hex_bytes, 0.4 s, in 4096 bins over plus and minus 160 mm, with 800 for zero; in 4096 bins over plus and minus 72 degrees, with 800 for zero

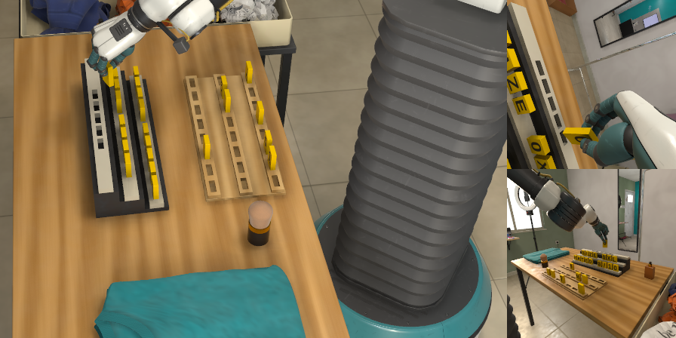R -241 1140 1416, -28 90 33, -79 -1 -61, 6, tips 15 36 124, 24 58 125, 6 57 125, -10 43 56, -22 42 51. Base. Camera 1322, 4 71 70, 100 -6 0

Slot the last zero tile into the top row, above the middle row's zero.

7818C2A238EA7F49E2FFF800800800800800800800800800800800800800800800800800800
